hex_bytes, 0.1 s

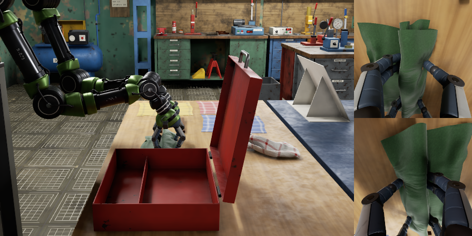R -33 527 1471, 0 100 0, -100 0 2, 43, tips 0 -30 145, 12 30 146, -12 31 147. L -36 528 1610, 0 100 0, 100 0 -2, 44, tips 0 31 145, 12 -30 147, -12 -31 146. Base. Camera 545, 0 27 96, 100 0 0

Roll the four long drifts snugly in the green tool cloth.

8017FD7F582381480074880077180E80088D80080088C80C8008008007DE7EC80073B80088E800800773800800780800800800800
